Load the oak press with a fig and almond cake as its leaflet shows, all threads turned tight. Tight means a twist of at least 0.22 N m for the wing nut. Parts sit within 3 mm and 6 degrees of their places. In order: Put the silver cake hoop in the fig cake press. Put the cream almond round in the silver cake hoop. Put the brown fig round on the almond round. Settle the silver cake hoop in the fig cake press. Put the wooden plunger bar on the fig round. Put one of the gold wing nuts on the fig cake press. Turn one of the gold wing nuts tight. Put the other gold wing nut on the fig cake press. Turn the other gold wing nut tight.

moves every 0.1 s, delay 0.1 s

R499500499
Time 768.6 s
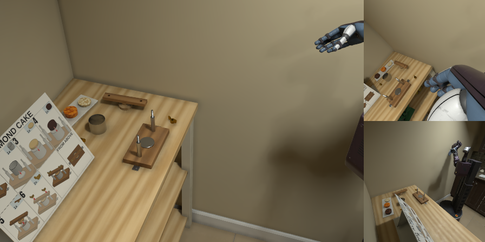C542 R597668507418546464484542589081t513490603i518589604m503590605r489590602l476588586e697650528

hold
Ri501500500r500491501l500498501
Rm501500500r500464495l502480506
Ri502500500m502500500r502447473l505455497
Rr502458456l506449473
Rr502481463l503469461
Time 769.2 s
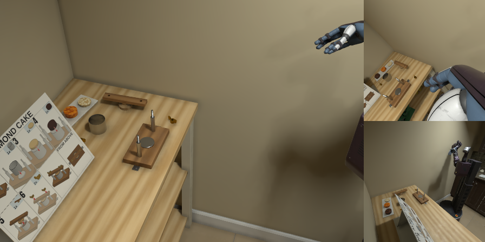C542 R597668507418545464484542589081t513490603i519589604m504590605r489552595l479564591e697650528

Rl501490471
Rl501500489
Rt500501500i500499500m500499500r500500496l501500495
R493503502501501499500t500504501i500497501m500498500
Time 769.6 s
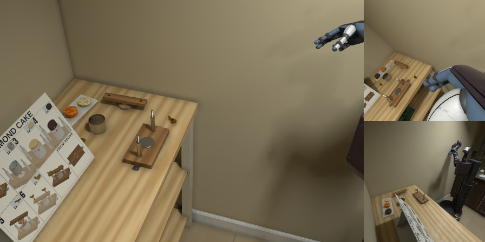C542 R597668507418545464484542589081t513489603i520589604m505590605r491533559l482532554e697650528

R486507505503503498500t500510503i500495502m500494501r500500497e484497505
R474514510506505496500t500500501i500500501m500499500r500501499e468496510
R462519515509507495500e456494507
R452524519511508494500
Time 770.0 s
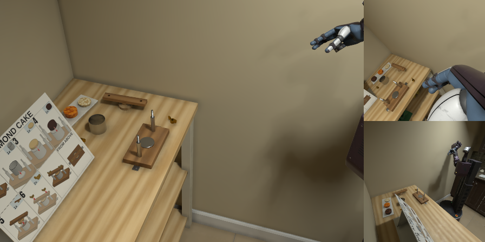C542 R593670509418549469488539591078t513495605i520586606m505586606r492533555l482532550e691649529

R448527520512510494500
R449527520512510493500
R451526520512510494500
R458523517510508495500
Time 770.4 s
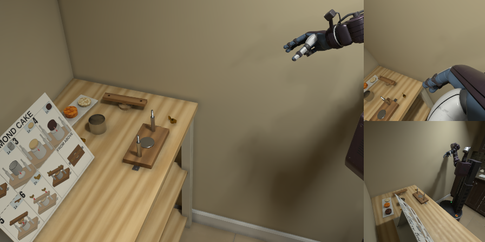C542 R574680517420559487502525597081t513491604i520586605m505588605r492534555l482532550e670646526

R467518513508507496500
R480511508505504497500
R491505504503502499500e489500492
hold
